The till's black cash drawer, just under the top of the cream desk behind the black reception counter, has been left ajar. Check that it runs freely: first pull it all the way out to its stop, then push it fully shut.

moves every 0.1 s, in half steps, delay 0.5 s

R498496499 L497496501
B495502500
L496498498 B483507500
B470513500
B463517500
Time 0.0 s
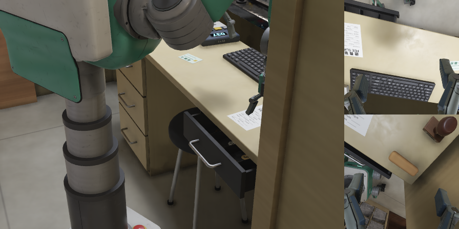C530 R564661513500600500575500434116e561521512 L534636610500600500425500566116e462535608

B465516500
B476510500
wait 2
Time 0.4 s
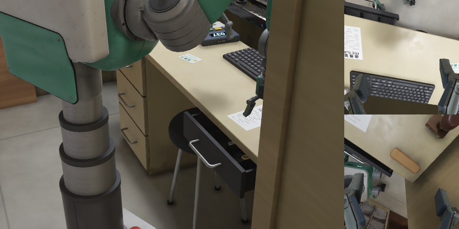C530 R559661510499600500575501434116e555521509 L528636607499600500425499566116e455535605

hold
hold
hold
hold
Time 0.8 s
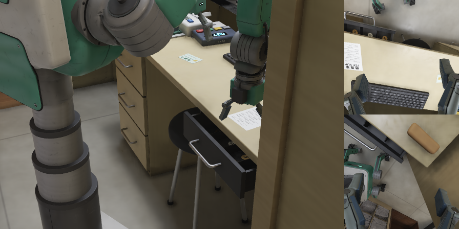C530 R546660506501600500575499434116e544521504 L515635603501600500425501566116e445535600

hold
hold
hold
hold
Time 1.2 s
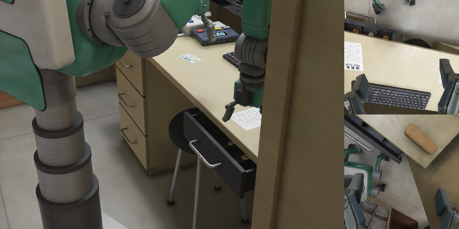C530 R548661504500600500575500434116e545521504 L518636601500600500425500566116e446535599

L488516483496492496460
L479538467489484490460
L471552454485478486460
L468558448481474484500
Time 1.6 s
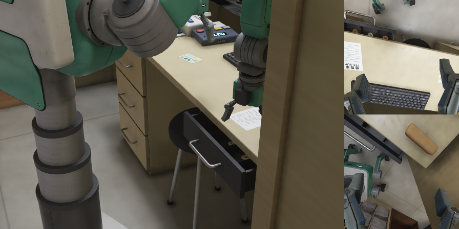C530 R547661505500600500575500434116e545521504 L517636602500600500425500566116e445535600

L470562444481472484460
L470564444481472484460
L472564444481472484460
L474566444481472484460
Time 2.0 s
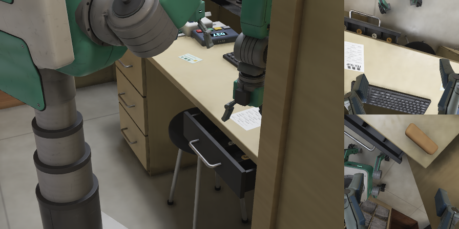C530 R548661505500600500575500434116e545521504 L514643596507600494418509557108e444535601

L476568445481474484460
L479566445481474484474
L482568446482472482500
L487570446482472482500
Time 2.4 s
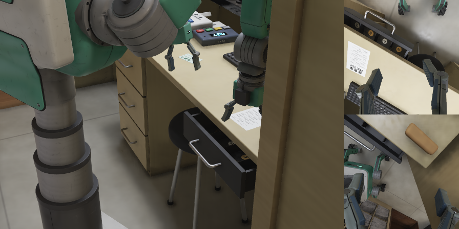C530 R548661505500600500575500434116e545521504 L508658584521596483410526536071e445539602

L493570447481472484500e523582494
L500570451481472484500e518590496
L508572453482472482500e513604497
L516570454482472482500e502610501
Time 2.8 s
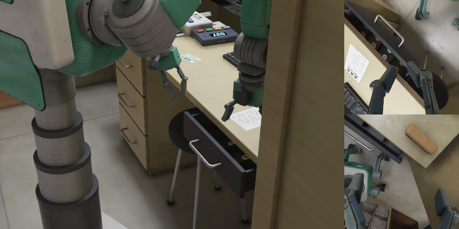C530 R548661505500600500575500434116e545521504 L504674571537590476410541512022e450549600

L527564464483474485500e496608498
L534556472485478486500e491598496
L535542479489486490500e490578493
L531532487496492496500e490560493
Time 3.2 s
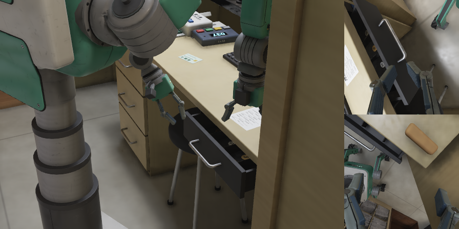C530 R548661505500600500575500434116e545521504 L504690560553580473415552487023e455568599

L524524492499496497500e487546498
L514516494e488532501
L508506497
hold
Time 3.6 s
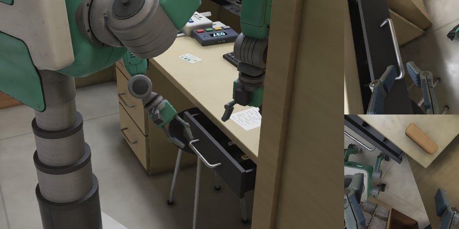C530 R548661505500600500575500434116e545521504 L512703554565572474424557468023e453589598

hold
hold
hold
L497496501
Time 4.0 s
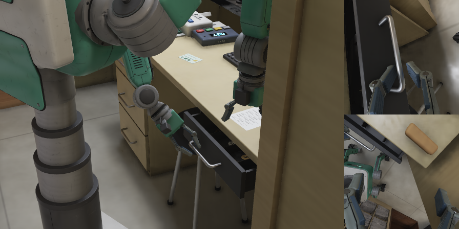C530 R548661505500600500575500434116e545521504 L516708552566571475425557466023e452596597

L496494500
hold
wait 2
L498496499500500500478
hold
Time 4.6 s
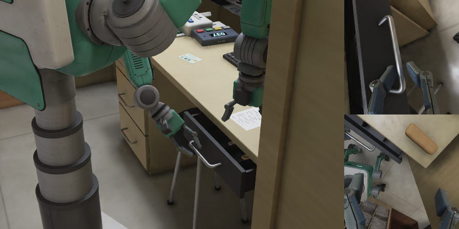C530 R548661505500600500575500434116e545521504 L516708552566571475425557466023e452595597

hold
hold
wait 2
L488498496
L472498488
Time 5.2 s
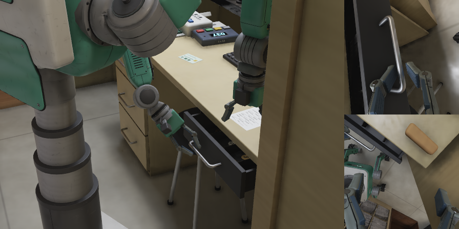C530 R548661505500600500575500434116e545521504 L516707552566571475426558466010e452595597

L452498480
L432498470
L417498465
L410498461e482518518
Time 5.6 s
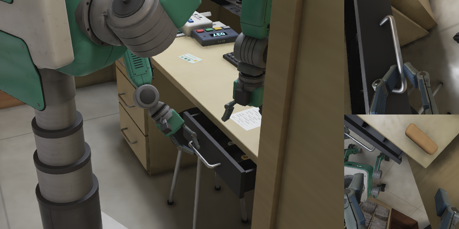C530 R548661505500600500575500434116e545521504 L514707552566571475426557466010e452595597

L406498460e478528518
L403498458e482530509
L408498460e488526501
L417498465e490526497
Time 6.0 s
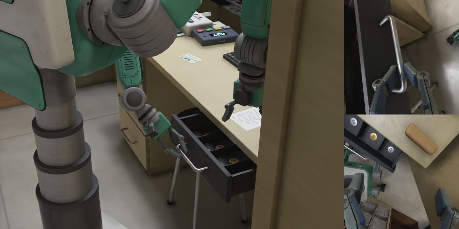C530 R548661505500600500575500434116e545521504 L501707546566571475426558466010e451595598

L431498472
L445498477
L459498484
L468498488
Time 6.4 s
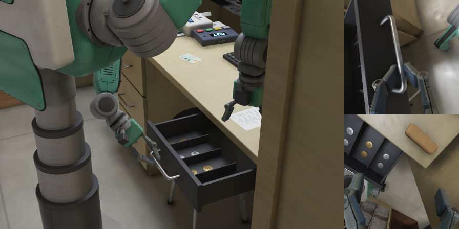C530 R548661505500600500575500434116e545521504 L481707537566571475426558466010e447601600

L479498492
L483498494
L485498495
hold
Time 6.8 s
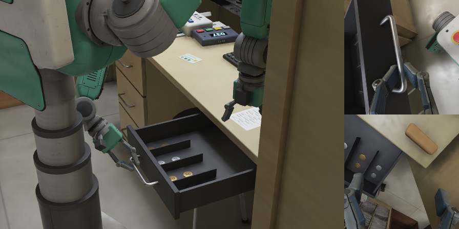C530 R548661505500600500575500434116e545521504 L468707531566571475426558466010e445606600

hold
L501498503
L523498512
L556498526
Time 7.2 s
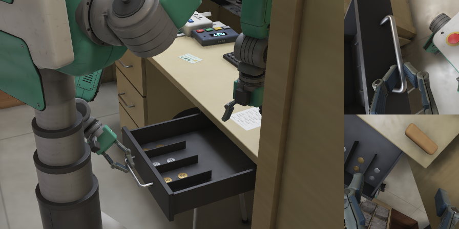C530 R548661505500600500575500434116e545521504 L467707530567571476426558466010e445608599

L580498536
L593496542e517462502
L598496545e516464499
L600496546e512472499
L600496546e508482497
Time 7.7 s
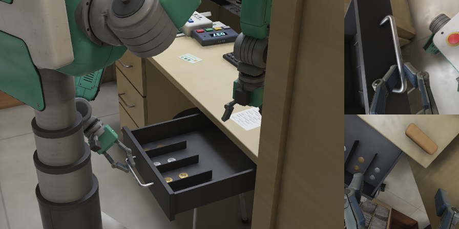C530 R547661505500600500575500434116e545521504 L470707532566571475425557466010e446605600

L600496546e506490496
L598494545e505498494
L589494540e504504493
L578494537e502510492
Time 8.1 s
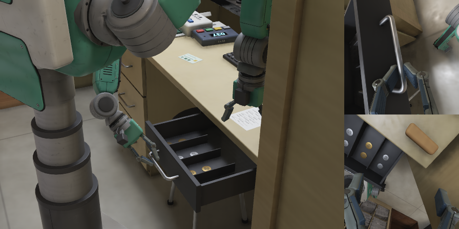C530 R548661505500600500575500434116e545521504 L491708541565571475425557466009e449598600

L560494528
L546492523
L532492516
L523492512
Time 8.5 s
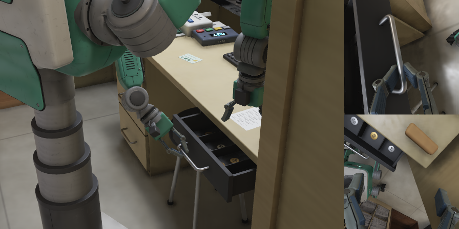C530 R548661505500600500575500434116e545521504 L513708551565571475425557466008e450597599

L516492508
L511492505
L503492504
L501492503
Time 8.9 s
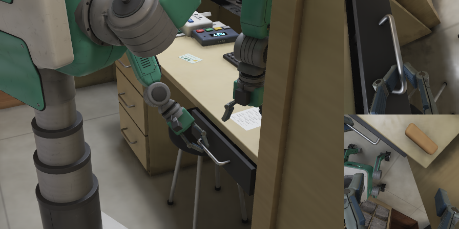C530 R548661505500600500575500434116e545521504 L525708557565571475425557466007e450599597

L499492502
hold
hold
L499492502499500497515
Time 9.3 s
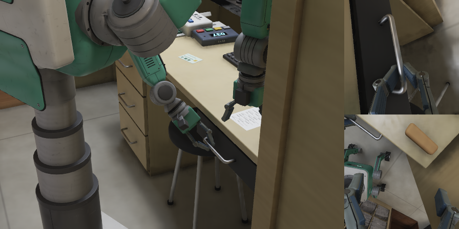C530 R548661505500600500575500434116e545521504 L528708558565571475425557467007e450600597

hold
hold
hold
hold
hold
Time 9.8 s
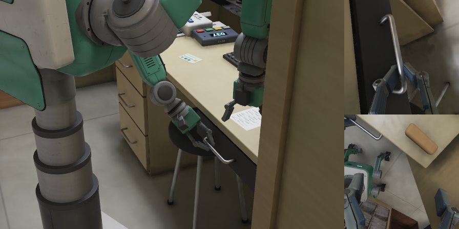C530 R548661505500600500575500434116e545521504 L528708558566571475425557467007e450600597

L490490502
L479478505
L461460512
L441444515
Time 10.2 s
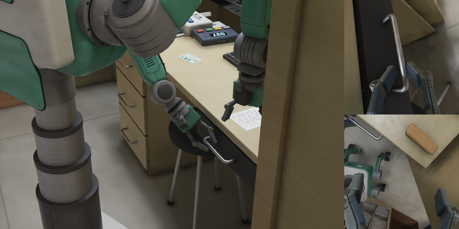C530 R548661505500600500575500434116e545521504 L528707558566571475426558466022e450600598

L426438514
L412442505e487434534
L415454495e487446527
L431466490e485470521
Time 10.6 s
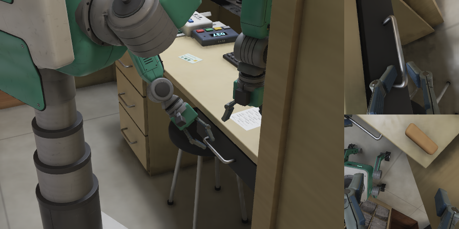C530 R548661505500600500575500434116e545521504 L522701560566571475426558466022e449595601

L454480493
L478492495
hold
hold
